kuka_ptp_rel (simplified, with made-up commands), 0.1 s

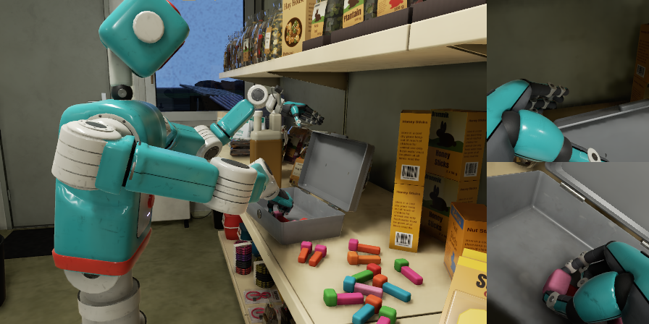R joints 80 -14 -94 66 -139 48 -96, 356 216 23, -11 39 -91, 94 35 4, 9, tips 10 17 82, 10 44 83, 4 29 42, -6 26 38, -14 26 34. L joints 55 57 1 83 70 -69 39, 450 333 241, 51 -59 -63, -84 -51 -20, 63, tips 10 8 81, 14 -69 82, 3 -70 83, -8 -70 80, -19 -69 68. Torso joints 261. Camera 282 -655 340, -1 98 -21, 100 1 0

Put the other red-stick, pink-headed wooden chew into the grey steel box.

R: GRIP(0.0)
